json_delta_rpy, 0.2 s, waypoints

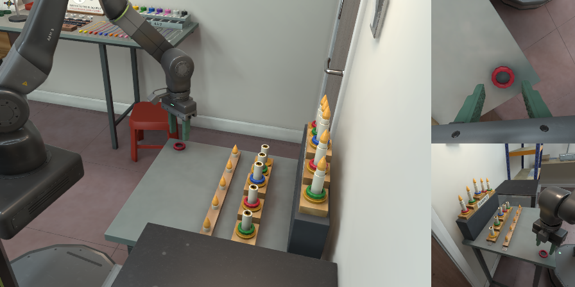R 363 -348 56, 0 0 -100, 38 93 0, 50. Base. Camera -545 -816 680, 78 30 -54, 38 -93 4

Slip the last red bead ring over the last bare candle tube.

{"arm": {"position": {"x": -0.5, "y": -0.8, "z": -25.7}, "rotation": {"roll": -0.1, "pitch": 0.0, "yaw": 0.0}}, "base": {"forward": -0.2, "left": 0.2, "turn_left": 0.0}}
